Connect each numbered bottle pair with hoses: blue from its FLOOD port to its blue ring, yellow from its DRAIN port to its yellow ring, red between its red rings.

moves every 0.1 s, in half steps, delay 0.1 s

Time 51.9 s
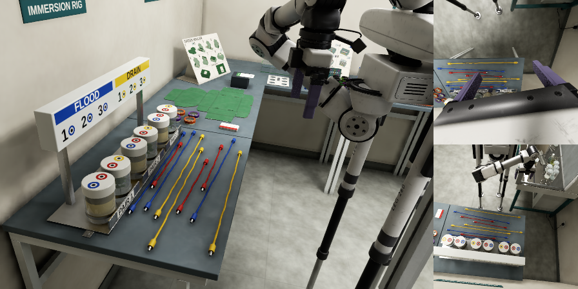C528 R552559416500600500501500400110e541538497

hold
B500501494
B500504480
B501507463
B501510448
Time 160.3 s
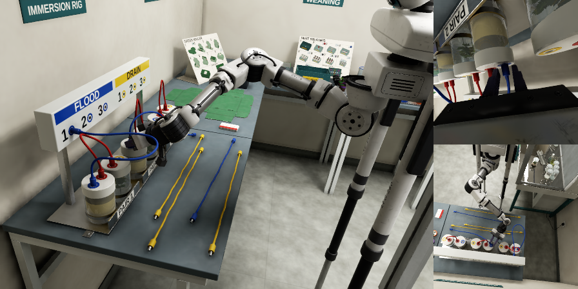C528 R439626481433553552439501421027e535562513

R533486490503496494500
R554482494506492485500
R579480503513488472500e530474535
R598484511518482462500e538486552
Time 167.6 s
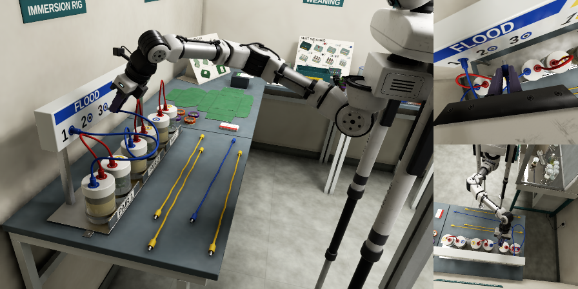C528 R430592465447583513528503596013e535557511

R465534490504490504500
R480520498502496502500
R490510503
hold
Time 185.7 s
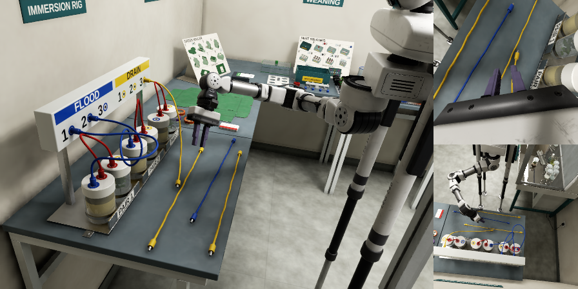C528 R493635493491582443413466465022e583604554

R455566463482536466500
R459558473490522479500
R464548482495512491500
R473534489
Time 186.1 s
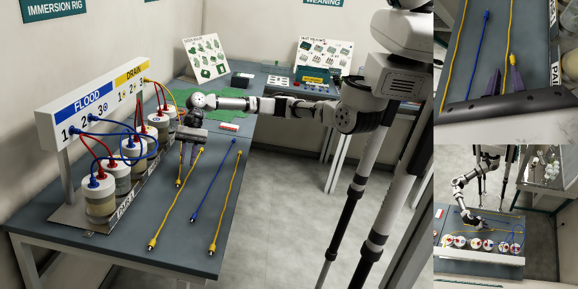C528 R484649486495575434401488494022e575612548

R481522492500502500500
R492512497
hold
hold
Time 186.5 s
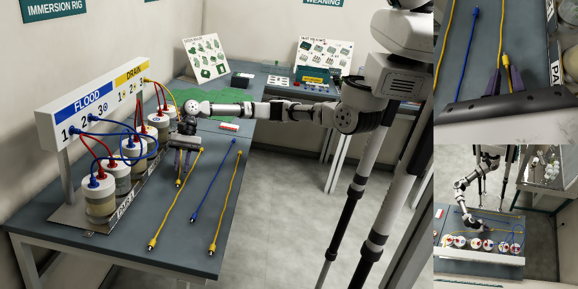C528 R480654484494574433401490497022e571614546

hold
hold
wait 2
R497502492505500495500
R496504484511500491500
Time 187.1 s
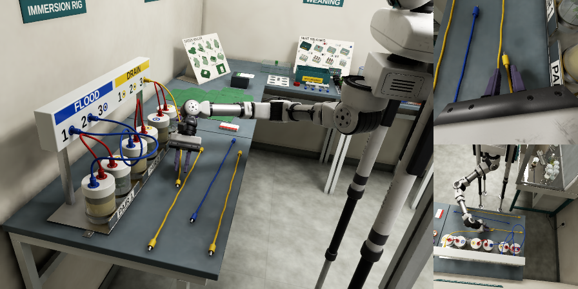C528 R480654484494575434401490497022e571614546

R495510474517502488500
R495516472519502488500
R497518474515502490500e468478488
R500520480e479490490
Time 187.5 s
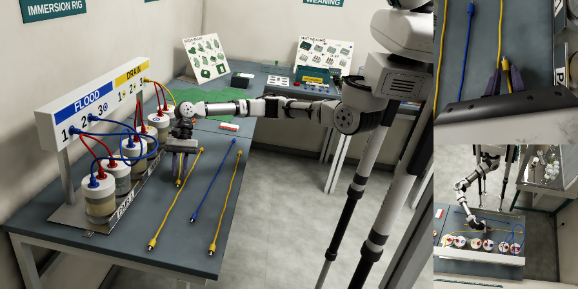C528 R479657479501582443400499497022e565610544

R500516486502500498500
R501512492
R500506496
hold
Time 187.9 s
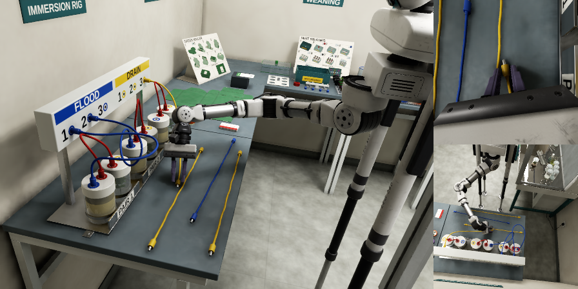C528 R479660476502583445400500497022e562609542

hold
hold
R500500500500500500477
hold
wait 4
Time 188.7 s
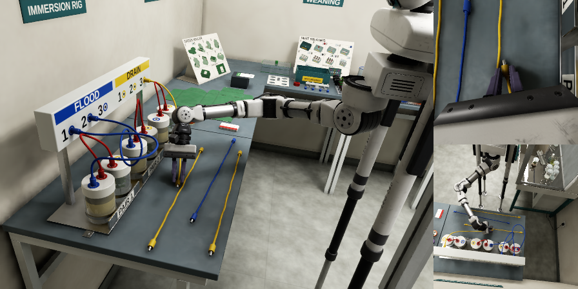C528 R479660476502583445400500497014e562609542

R500494502500500502500
R500484504
R502468514503496508500
R505450530508490517500
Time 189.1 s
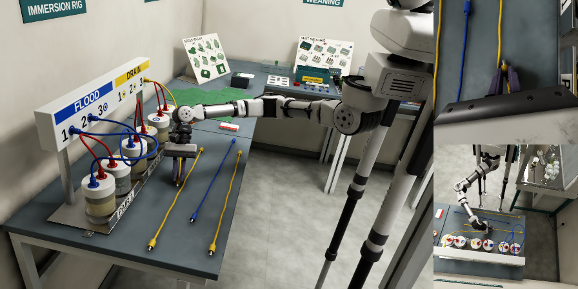C528 R479658476501583445400499497012e563608543

R510432551514484531500
R514416573519478544500e562450549
R518406588526472551500
R519402598533468557500
